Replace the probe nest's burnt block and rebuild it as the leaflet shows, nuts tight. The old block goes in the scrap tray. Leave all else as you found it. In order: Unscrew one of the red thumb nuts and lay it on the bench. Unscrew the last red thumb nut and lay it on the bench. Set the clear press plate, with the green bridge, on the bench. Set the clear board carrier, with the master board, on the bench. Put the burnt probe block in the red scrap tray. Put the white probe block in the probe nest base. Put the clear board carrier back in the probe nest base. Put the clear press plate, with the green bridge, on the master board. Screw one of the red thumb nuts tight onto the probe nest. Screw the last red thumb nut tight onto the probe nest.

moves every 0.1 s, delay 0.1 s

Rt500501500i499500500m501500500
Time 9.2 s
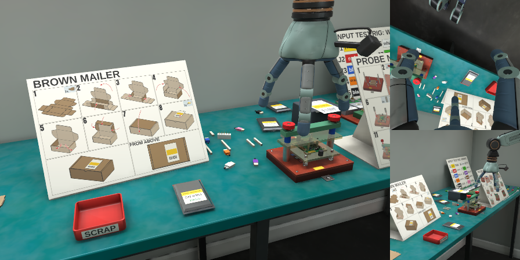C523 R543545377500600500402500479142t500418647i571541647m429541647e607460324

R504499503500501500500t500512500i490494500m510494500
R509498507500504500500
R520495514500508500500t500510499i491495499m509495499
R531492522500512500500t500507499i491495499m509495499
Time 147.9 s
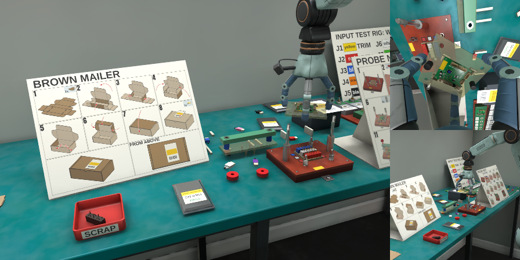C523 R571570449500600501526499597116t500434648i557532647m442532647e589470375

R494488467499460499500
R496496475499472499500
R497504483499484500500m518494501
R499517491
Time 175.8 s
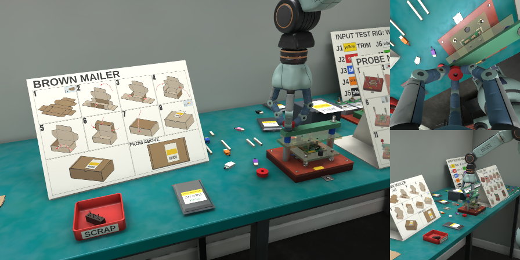C523 R553572427500600499566500425023t500481646i518510646m484510646e588464362

R501501501501497500500t500499500i501500500m499501500
R501501500501491500500t500497500i503501500m498502500
R501501500500472500500t500496500i504502500m497502500
R500501500500452500500i503501500
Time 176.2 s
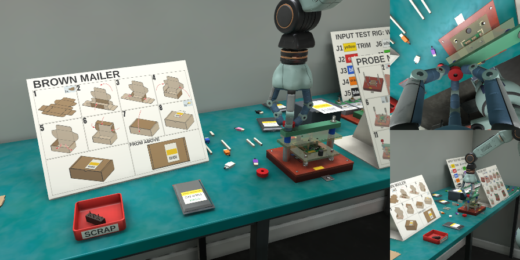C523 R553572428500600500571500430027t500479646i519511646m481511647e588464362

R500500500500442500500i501500500
R500500500500441500500t500499500m498501500
R500500500500441500500t500498500i500500501
R500500500500441500500
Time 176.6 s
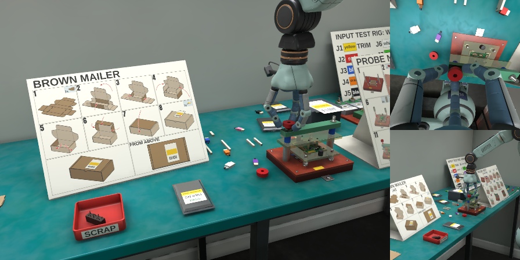C523 R553572428500600500600500502032t500476646i521512646m479512647e588464362

R500500500500441500500
R500500500500441500500
R500500500500441500500
R500500500500440500500
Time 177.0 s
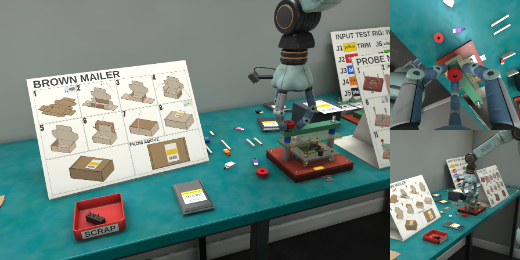C523 R553572428500600500562500578034t500475646i522512647m478513647e588464362

R500500500500441500500
R500500500500441500500
R500500500500441500500
R500500500500441500500
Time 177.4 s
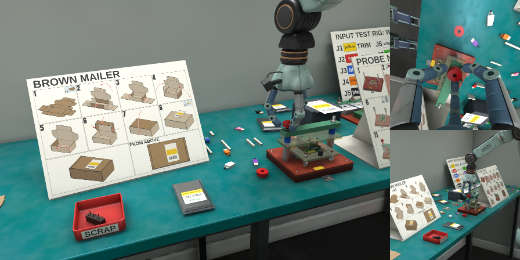C523 R553572428500600500478500598034t500475646i522512647m478513647e588464362

R500500500500441500500
R500500500500441500500
R500500500500441499500
R500500500500441499500
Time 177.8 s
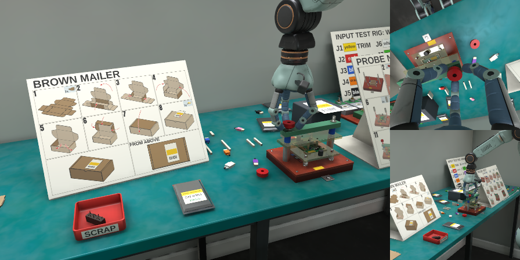C523 R553572428500600500411500545034t500475646i522512647m478513647e588464362

R500500500500440500500
R500500500500441500500
R500500500500441500500
R500500500500441500500
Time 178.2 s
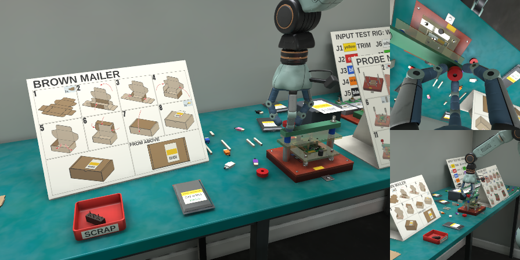C523 R553572428500600500409500459034t500475646i522512647m478513647e588464362

R500500500500441500500
R500500500500441500500
R500500500500441500500
R500500500500445500500
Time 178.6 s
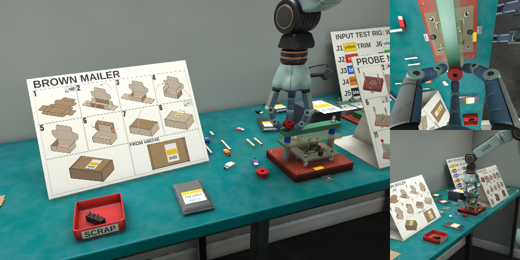C523 R553572428500600500475500403034t500475646i522512647m478513647e588464362

R500500500500465500500
hold
hold
hold
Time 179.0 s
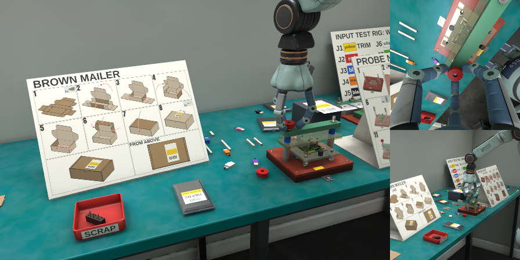C523 R553572428500600500527500404034t500475646i522512647m478513647e588465362

Rt500504501i495497500m504497500
R500500500500502500500
R500500500500504500500t500505500i495497500m504497500
R500500500500508500500t500506500i499500499m505498500
R500500500500527500500t500506500m501500500
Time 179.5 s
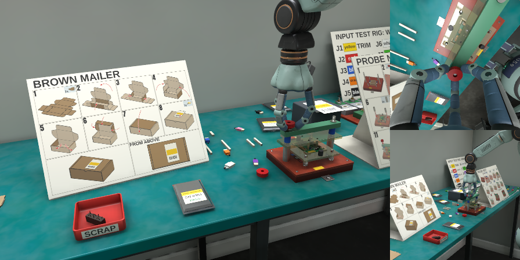C523 R553572428500600500524500403027t500479647i519511648m481511647e588464362

R500500500500548500500t500503498i493497497m504497498
R500500500500557500500t500507495i486492494m510492494
R500500500500559500500t500512493i481489491m516489491
R500500500500560500500t500513494m516489491
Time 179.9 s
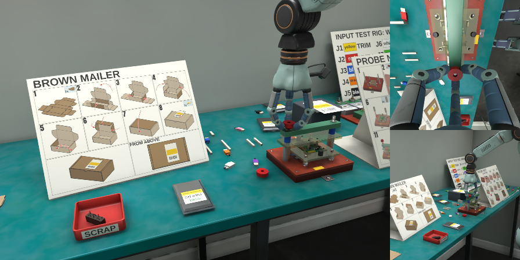C523 R553572428500600500465500406024t500480647i518510647m483511647e588464362

R500500500500559500500
R500500500500559500500
R500500500500560500500
R500500500500560500500
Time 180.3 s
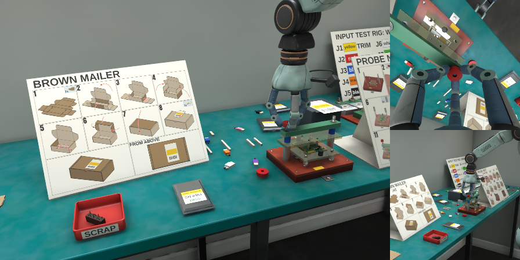C523 R553572428500600500405500468023t500480646i517510646m484510646e588464362

R501500500500559500500
R501500500500559500500
R500500500500559500500
R500500500500560500500
